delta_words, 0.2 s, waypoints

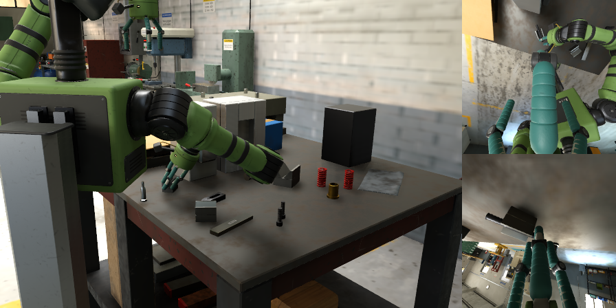R -206 466 1259, -51 85 12, 61 46 -65, 29. L -255 35 1247, 0 100 0, 99 0 -14, 102. Camera 1515, 0 28 96, 100 -1 0

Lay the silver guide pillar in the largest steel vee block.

R right 40 up 25 away 13 tipright 3 L right 0
